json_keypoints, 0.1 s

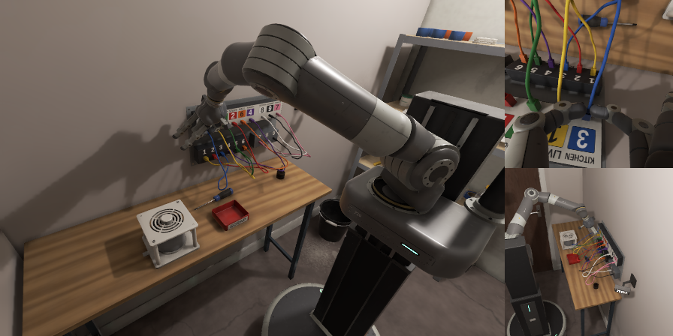R 228 -678 1122, -6 -45 -89, 99 7 -10, 5, tips 0 -16 159, 30 126 156, 0 12 159, -30 125 157. Base. Camera 661 139 1562, -54 -64 -55, -79 61 7
{"arm": {"points": [234.5, -623.2, 1229.0, 215.7, -678.5, 1123.4, 240.1, -676.7, 1121.0], "thumb": [0.0, -16.3, 158.8], "index": [30.3, 126.2, 155.6], "middle": [0.0, 11.6, 159.1], "ring": [-30.3, 125.0, 156.7]}, "base": [0.0, 0.0, 0.000]}

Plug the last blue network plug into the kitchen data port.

{"arm": {"points": [234.0, -636.2, 1225.0, 219.4, -691.3, 1119.0, 239.3, -689.5, 1117.2], "thumb": [0.0, -11.6, 156.3], "index": [30.3, 126.1, 155.8], "middle": [0.0, 6.7, 157.3], "ring": [-30.3, 126.8, 155.7]}}
